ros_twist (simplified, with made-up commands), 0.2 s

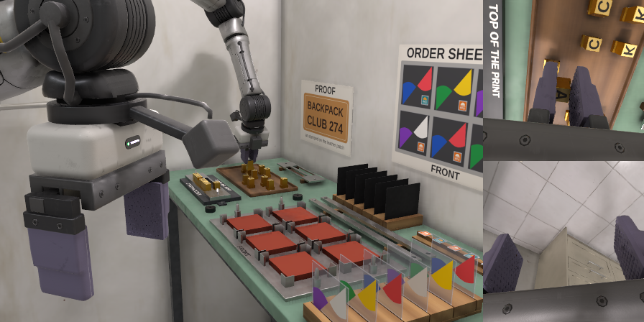R 410 -485 1169, 0 0 -100, 0 -100 0, 94. L 150 566 971, -23 26 -94, 74 67 1, 16. Base. Camera 626 -766 1326, -34 91 -25, 94 35 -2

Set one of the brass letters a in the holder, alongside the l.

right_twist: {linear: {x: 0.000, y: 0.000, z: 0.000}, angular: {x: 0.00, y: 0.00, z: 0.00}}
right_gripper: {position: 0.094}
left_twist: {linear: {x: -0.138, y: -0.183, z: 0.033}, angular: {x: 0.01, y: -0.01, z: 0.04}}
left_gripper: {position: 0.000}
cmd_vel: {linear: {x: 0.000, y: 0.000}, angular: {z: 0.00}}
